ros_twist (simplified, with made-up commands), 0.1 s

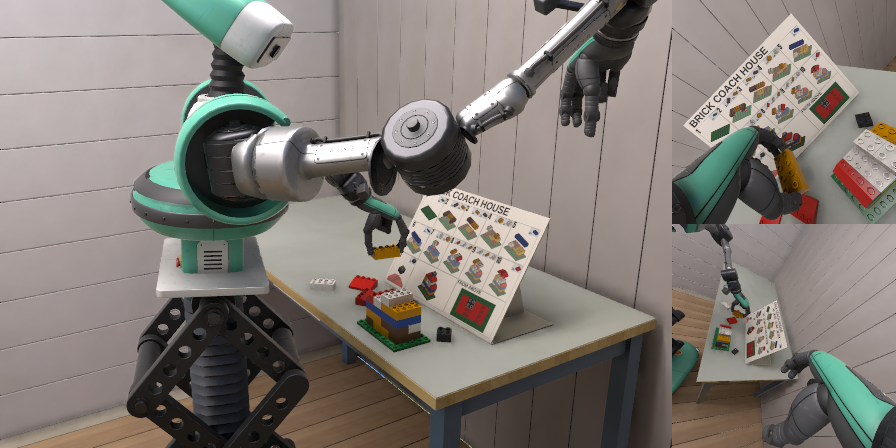R 524 -307 1287, 0 1 -100, 27 96 1, 77, tips 15 1 124, 24 93 125, 6 92 125, -10 40 66, -22 39 59. L 376 217 923, 0 1 -100, -100 -10 0, 57, tips 15 -12 124, 23 -84 125, 6 -84 125, -10 -43 56, -22 -42 51. Base. Camera -20 -1161 1426, 19 94 -30, 98 -20 -1

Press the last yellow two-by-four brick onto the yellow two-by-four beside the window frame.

right_twist: {linear: {x: 0.000, y: 0.000, z: 0.000}, angular: {x: 0.00, y: 0.00, z: 0.00}}
right_gripper: {position: 0.077}
right_thumb: {thumb_x: 0.000, thumb_y: 0.000, thumb_z: 0.000}
right_index: {index_x: 0.000, index_y: 0.000, index_z: 0.000}
right_middle: {middle_x: 0.000, middle_y: 0.000, middle_z: 0.000}
right_ring: {ring_x: 0.000, ring_y: 0.000, ring_z: 0.000}
right_little: {little_x: 0.000, little_y: 0.000, little_z: 0.000}
left_twist: {linear: {x: 0.005, y: -0.257, z: 0.000}, angular: {x: -0.01, y: 0.00, z: 0.22}}
left_gripper: {position: 0.042}
left_thumb: {thumb_x: -0.005, thumb_y: 0.015, thumb_z: 0.005}
left_index: {index_x: 0.000, index_y: 0.000, index_z: 0.000}
left_middle: {middle_x: 0.000, middle_y: 0.000, middle_z: 0.000}
left_ring: {ring_x: 0.000, ring_y: 0.000, ring_z: 0.000}
left_little: {little_x: 0.000, little_y: 0.000, little_z: 0.000}
cmd_vel: {linear: {x: 0.000, y: 0.000}, angular: {z: 0.00}}
